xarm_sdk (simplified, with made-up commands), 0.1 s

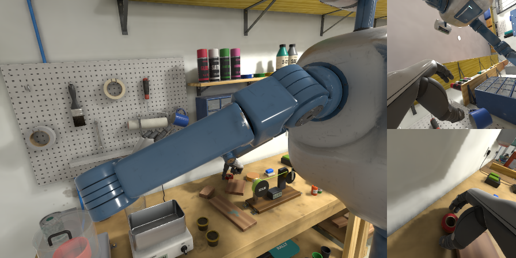R 847 -159 930, 32 8 -94, 23 -97 0, 92, tips 21 10 177, 33 123 178, 9 123 178, -14 57 94, -31 55 85. L 682 362 1379, 61 -77 20, 63 31 -71, 103, tips 21 -5 177, 34 -128 178, 9 -129 178, -14 -57 94, -30 -56 84. Camera -216 677 1677, 85 -45 -27, -49 -87 -7
right.set_servo_cartesian([846.7, -159.3, 929.9, 179.9, -19.3, 13.5])
right.set_gripper_position(575)
right.move_thumb(21.3, 9.6, 177.0)
right.move_index(33.4, 123.3, 178.1)
right.move_middle(8.6, 122.9, 178.4)
right.move_ring(-14.1, 56.9, 93.8)
right.move_little(-30.6, 55.3, 84.8)
left.set_servo_cartesian([682.1, 361.5, 1379.1, -74.4, 42.3, -131.2])
left.set_gripper_position(642)
left.move_thumb(20.8, -4.5, 176.8)
left.move_index(34.2, -128.4, 178.2)
left.move_middle(9.4, -129.1, 178.3)
left.move_ring(-13.9, -57.1, 94.0)
left.move_little(-30.1, -55.7, 84.4)

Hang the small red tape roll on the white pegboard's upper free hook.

right.set_servo_cartesian([843.8, -159.7, 928.0, 180.0, -18.9, 13.9])
right.set_gripper_position(577)
right.move_thumb(21.4, 9.3, 177.0)
right.move_index(33.4, 123.5, 178.1)
right.move_middle(8.5, 123.0, 178.4)
right.move_ring(-14.2, 56.7, 94.1)
right.move_little(-30.4, 55.3, 84.8)
left.set_servo_cartesian([682.3, 361.7, 1379.0, -74.4, 42.3, -131.1])
left.set_gripper_position(644)
left.move_thumb(21.0, -4.6, 176.8)
left.move_index(34.2, -128.6, 178.2)
left.move_middle(9.3, -129.2, 178.4)
left.move_ring(-14.0, -56.9, 93.8)
left.move_little(-30.5, -55.9, 84.1)
